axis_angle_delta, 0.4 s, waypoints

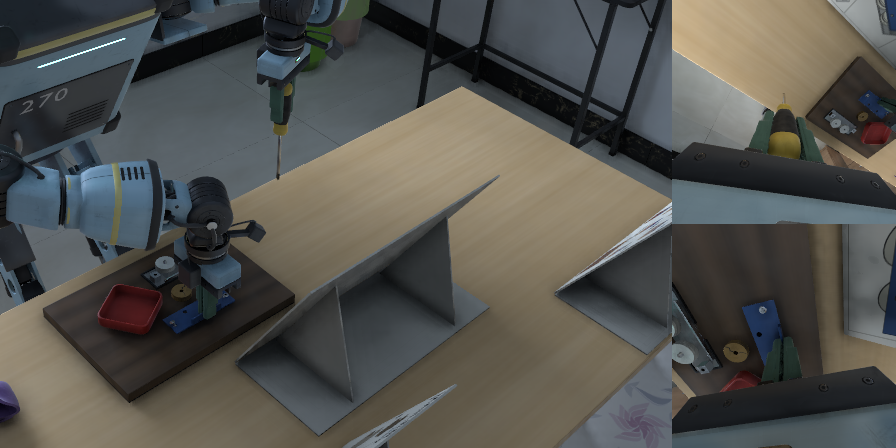R 578 -56 822, 0 -1 -100, 100 0 0, 2. L 436 223 1023, 1 0 -100, 37 -93 1, 29. Base. Camera 1439 -730 1895, -52 58 -63, 70 71 8

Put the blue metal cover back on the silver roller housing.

right position: -1.0 0.4 3.1; gripper: 0.0
left position: 0.0 0.0 0.1; gripper: 0.0
base: 0.0 0.0 0.0
